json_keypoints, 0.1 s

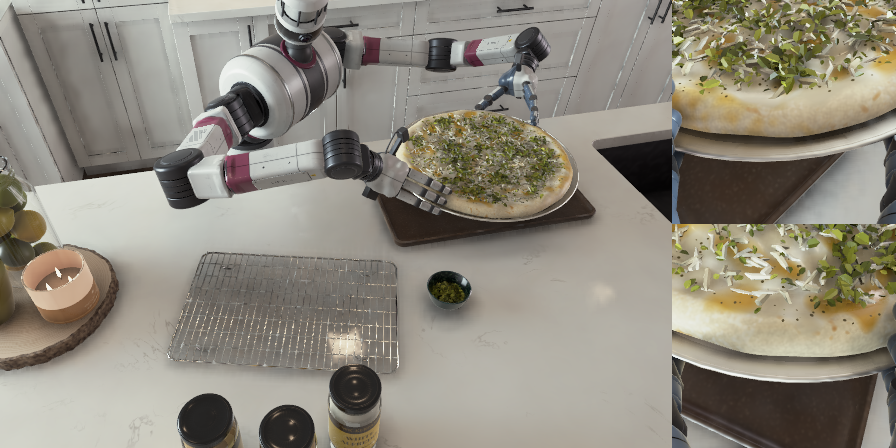R 714 -245 92, 36 69 -63, 93 -35 15, 126, tips 0 -76 145, 23 74 147, 0 74 146, -23 74 147. L 785 124 94, 8 -90 -43, -99 -1 -16, 126, tips 0 75 145, 23 -74 147, 0 -74 147, -23 -75 146. Camera 1042 -1083 801, -39 62 -68, 85 53 0
{"right": {"points": [670.8, -327.4, 167.8, 646.2, -219.3, 81.6, 781.5, -270.0, 103.1], "thumb": [0.0, -75.6, 144.9], "index": [23.0, 73.8, 146.7], "middle": [0.0, 74.4, 146.3], "ring": [-23.0, 74.0, 146.8]}, "left": {"points": [775.5, 231.4, 146.0, 712.5, 123.3, 82.1, 856.6, 124.0, 105.7], "thumb": [0.0, 75.4, 145.1], "index": [23.0, -74.1, 146.5], "middle": [0.0, -73.9, 146.8], "ring": [-23.0, -74.6, 146.3]}}

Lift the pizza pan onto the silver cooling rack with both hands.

{"right": {"points": [663.8, -340.2, 171.0, 639.6, -232.2, 84.4, 774.9, -282.4, 107.4], "thumb": [0.0, -74.4, 145.0], "index": [23.0, 73.6, 146.8], "middle": [0.0, 74.6, 146.7], "ring": [-23.0, 73.0, 145.8]}, "left": {"points": [770.9, 216.6, 148.2, 707.3, 109.3, 83.7, 851.1, 108.2, 109.2], "thumb": [0.0, 75.7, 144.9], "middle": [0.0, -74.0, 146.5], "ring": [-23.0, -73.9, 146.8]}}
